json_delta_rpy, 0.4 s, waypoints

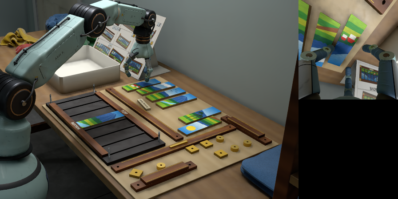R 598 274 860, -1 8 -100, 0 100 8, 80, tips 0 -48 147, 42 24 147, -41 24 147. Base. Camera -339 -1172 1561, 51 75 -43, 83 -56 2

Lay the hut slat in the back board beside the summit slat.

{"arm": {"position": {"x": -2.9, "y": 3.2, "z": -25.7}, "grip": 0.57, "thumb": {"thumb_x": 0.0, "thumb_y": 0.6, "thumb_z": 0.1}, "index": {"index_x": 0.6, "index_y": -0.3, "index_z": 0.4}, "middle": {"middle_x": -0.3, "middle_y": 0.1, "middle_z": 0.0}}}
